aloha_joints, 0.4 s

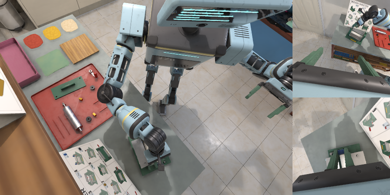R joints 90 16 -61 81 -131 79 25, 646 -38 139, 42 24 -88, 48 -88 -1, 19. L joints 22 60 50 134 -76 90 -5, 367 368 352, 58 -52 -62, -67 -75 1, 110. Torso joints 412. Base. Camera 664 -170 947, -41 4 -91, -10 99 9
[0.378, 1.055, 0.867, 2.338, -1.323, 1.577, -0.095, 1.00, 1.574, 0.274, -1.063, 1.406, -2.283, 1.375, 0.442, 0.17, 0.412, 0.000, 0.000, 0.000]

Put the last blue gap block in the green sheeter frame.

[0.378, 1.055, 0.867, 2.338, -1.323, 1.577, -0.095, 1.00, 1.572, 0.275, -1.063, 1.406, -2.284, 1.373, 0.442, 0.30, 0.412, 0.000, 0.000, 0.000]
